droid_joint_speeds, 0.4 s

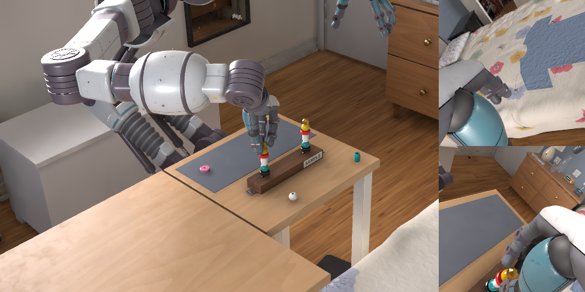R joints 137 76 -97 89 129 -86 -81, 654 -489 124, 1 1 -100, -6 100 1, 20, tips 21 38 154, 34 77 155, 9 78 155. L joints 133 25 -75 105 65 -98 75, 744 -52 268, 0 0 -100, -100 0 0, 119, tips 22 14 152, 30 -130 154, 6 -130 154. Torso joints 290. Camera 1356 -1842 1058, -44 73 -52, 87 48 -7

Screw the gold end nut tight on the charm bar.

[-0.02, -0.38, -0.02, -0.25, -0.14, -0.90, -1.39, 0.87, 0.000, 0.009, 0.000, 0.000, -0.008, 0.000, 0.000, -0.007, 0.000, 0.01, 0.00, 0.01, 0.00, 0.01, -0.01, 0.00, 0.00, 0.000, 0.000, 0.000, 0.000, 0.000, 0.000, 0.000, 0.000, 0.000, -0.005]
